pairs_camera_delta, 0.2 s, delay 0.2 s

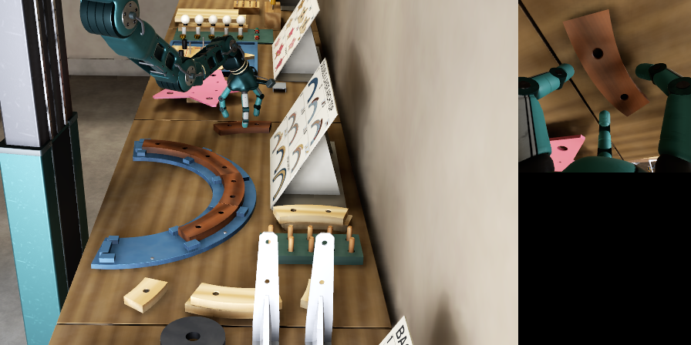R -51 -175 2329, -1 89 45, -78 27 -57, 91, tips 0 -54 152, 47 27 152, -47 27 152. Base. Camera 1788, 2 -89 -45

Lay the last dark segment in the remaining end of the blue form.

position x=+0 y=+20 z=+10 rotation rx=-0.1 ry=-0.5 rz=-0.2 grip=-39 thumb thumb_x=+0 thumb_y=+15 thumb_z=+0 index index_x=-13 index_y=-8 index_z=+0 middle middle_x=+13 middle_y=-7 middle_z=+0 | base forward=+0 left=+0 turn_left=+0.0
